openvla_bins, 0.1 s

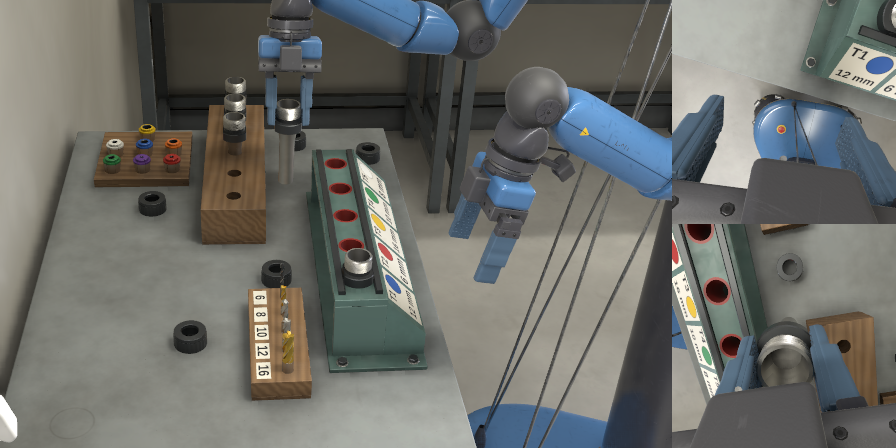R -75 -168 1513, -4 95 31, -99 0 -10, 42. L 181 35 1272, -27 83 48, -21 -54 82, 94. Base. Camera 947, 4 -84 -54

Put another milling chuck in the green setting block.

139 135 115 128 127 129 81 128 128 128 128 128 128 255 128 128 128
